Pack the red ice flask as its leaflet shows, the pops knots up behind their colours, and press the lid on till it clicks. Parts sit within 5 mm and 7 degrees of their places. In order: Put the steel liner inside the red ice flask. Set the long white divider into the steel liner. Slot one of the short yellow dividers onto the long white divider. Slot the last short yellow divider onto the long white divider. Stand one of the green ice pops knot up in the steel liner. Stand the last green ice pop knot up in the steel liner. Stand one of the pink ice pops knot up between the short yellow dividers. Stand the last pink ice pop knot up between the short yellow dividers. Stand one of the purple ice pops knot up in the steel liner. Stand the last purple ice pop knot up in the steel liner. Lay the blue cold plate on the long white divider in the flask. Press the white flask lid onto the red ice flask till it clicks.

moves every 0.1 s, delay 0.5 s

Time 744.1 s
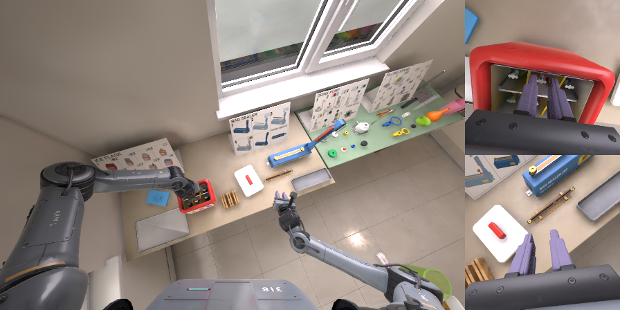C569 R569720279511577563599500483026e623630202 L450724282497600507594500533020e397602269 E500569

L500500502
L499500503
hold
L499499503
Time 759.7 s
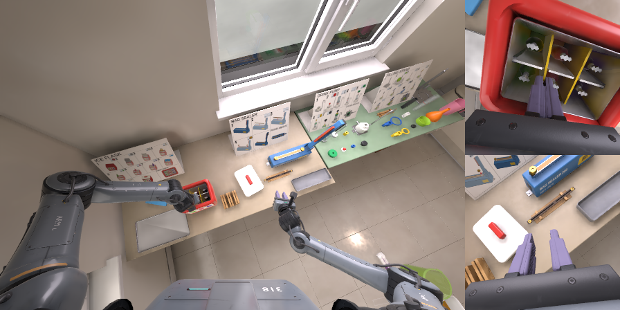C569 R569720279511577563599500483026e623630202 L449728268496600507589500545002e395607264 E500569

L498500500500506500500
L499500500500504500500
L500500500500502500500
hold
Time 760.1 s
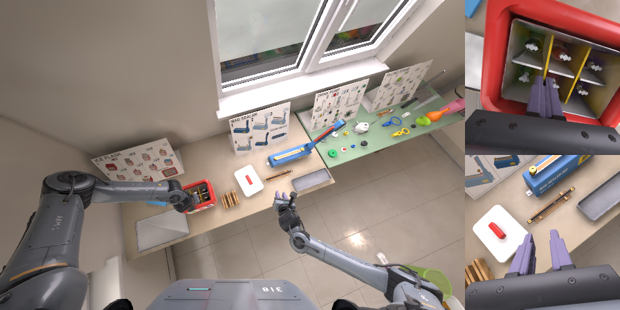C569 R569720279511577563599500483026e623630202 L449728268497600508591500540002e395607265 E500569

hold
L500500500500500500517
hold
hold
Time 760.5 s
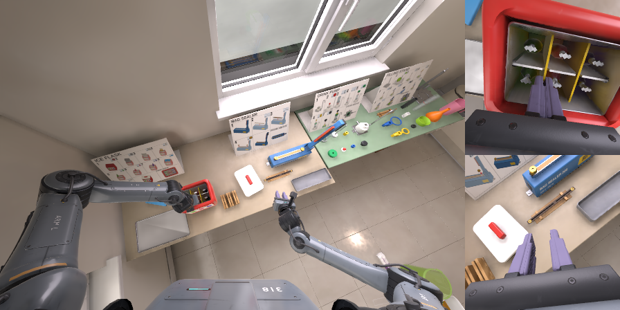C569 R569720279511577563599500483026e623630202 L449728267497600508594500533002e394606265 E500569

hold
hold
hold
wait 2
L500494500
